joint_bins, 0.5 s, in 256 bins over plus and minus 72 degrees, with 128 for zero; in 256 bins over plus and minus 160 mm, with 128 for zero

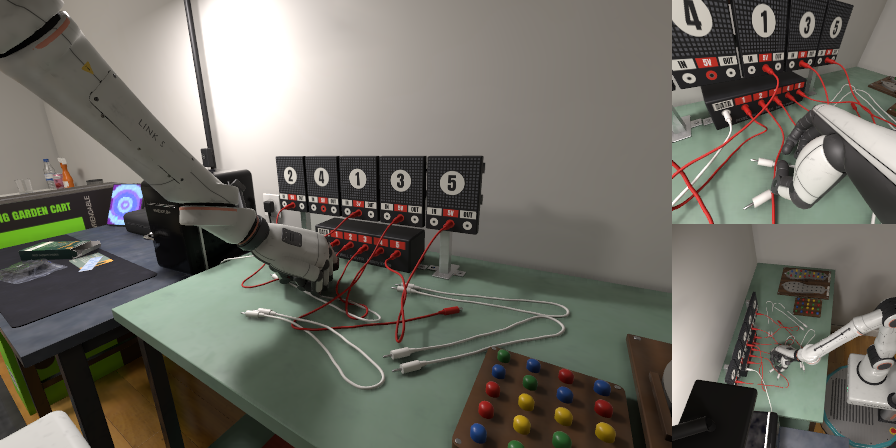R joints -14 3 135 -94 27 146, 608 65 781, 39 31 -87, 63 -78 0, 3, tips 24 49 155, 25 85 157, 8 62 106, -14 57 94, -30 56 84. Torso joints 328. Base. Camera 125 -385 1097, 77 58 -28, 59 -81 -6

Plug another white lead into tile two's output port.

126 132 125 128 131 130 6 128 128 128 128 128 128 128 128 128 128 128 128 128 128 128 128 128 128 128
